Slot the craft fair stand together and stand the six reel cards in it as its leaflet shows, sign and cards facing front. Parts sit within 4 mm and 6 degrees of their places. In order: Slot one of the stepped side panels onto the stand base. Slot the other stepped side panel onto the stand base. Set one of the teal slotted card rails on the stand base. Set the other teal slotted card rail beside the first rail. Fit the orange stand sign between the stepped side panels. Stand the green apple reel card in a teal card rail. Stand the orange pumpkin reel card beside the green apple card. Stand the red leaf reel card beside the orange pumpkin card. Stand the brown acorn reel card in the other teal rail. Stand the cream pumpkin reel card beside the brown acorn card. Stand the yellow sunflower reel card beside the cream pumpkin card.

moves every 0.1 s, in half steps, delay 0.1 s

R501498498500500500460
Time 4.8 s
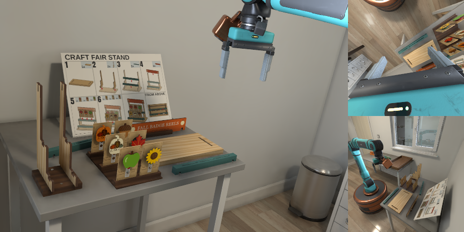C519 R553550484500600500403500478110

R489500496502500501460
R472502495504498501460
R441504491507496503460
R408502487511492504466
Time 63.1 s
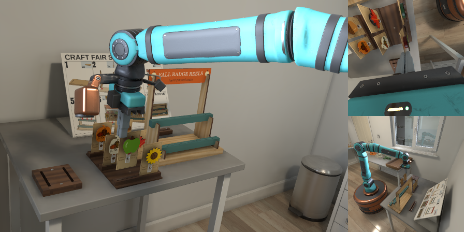C519 R476590461496600506557507418001

R526396586500500496500
R547410598500502494500
R562422604
R575438610502502494500
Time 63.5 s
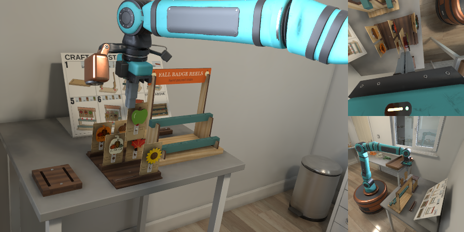C519 R480574475499600505557505418001

R583450611502500494500
R589460611500500494500
R593468611500500494500
R595476611501500492500
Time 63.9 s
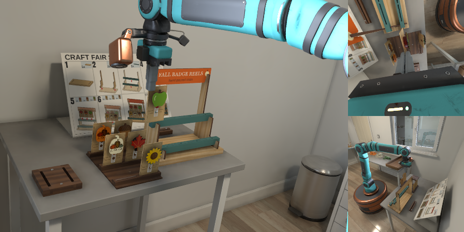C519 R493567493502600505557503418001

R595484611
R595492611503502493500
R597500612
R595504611502502494500
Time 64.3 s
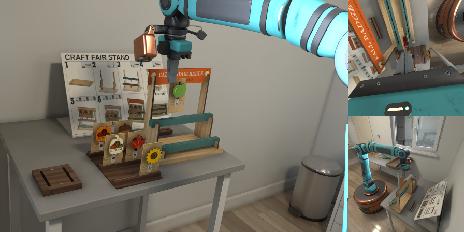C519 R507564511505600505557502418001

R595512611500500494500
R586518603
R574524590
R554526565501500496500
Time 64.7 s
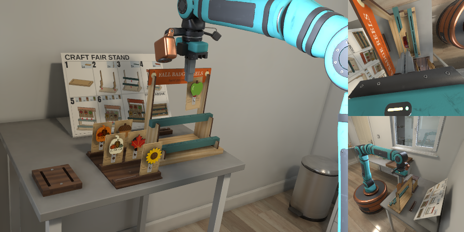C519 R521567528507600505557500418001

R534528539
R517522517
R507514505
hold
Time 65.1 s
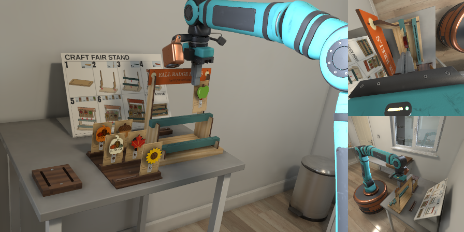C519 R526571535509599506557500418001

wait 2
R503498499
hold
R503500499
R503504499502502501500
